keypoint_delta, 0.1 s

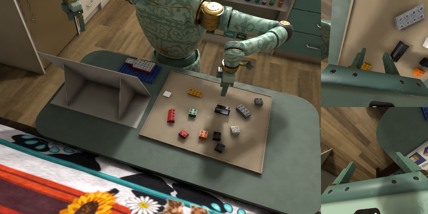R -393 775 1168, 0 100 0, 64 0 -77, 110. L 295 882 843, -1 100 0, -12 0 -99, 48. Base. Camera 957, 2 77 64, 100 -2 0

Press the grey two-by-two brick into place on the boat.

R500500500500500500500500500 L552502489502499501499499501
